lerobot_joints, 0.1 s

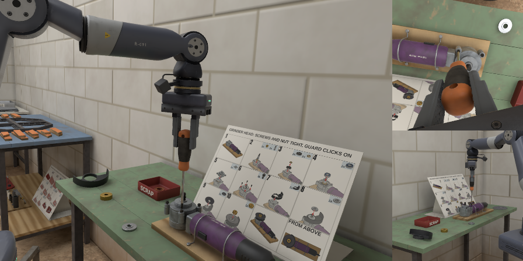R joints -6 31 60 0 89 -43, 554 56 256, 0 0 -100, -77 64 0, 31. Torso joints 453. Camera 348 -617 411, 32 93 -17, 95 -32 6
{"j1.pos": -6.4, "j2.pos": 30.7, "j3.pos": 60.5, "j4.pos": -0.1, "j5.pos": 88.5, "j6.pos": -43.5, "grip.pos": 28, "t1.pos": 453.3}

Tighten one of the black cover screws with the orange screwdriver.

{"j1.pos": -6.5, "j2.pos": 30.7, "j3.pos": 60.4, "j4.pos": -0.2, "j5.pos": 88.2, "j6.pos": -72.5, "grip.pos": 0, "t1.pos": 453.4}
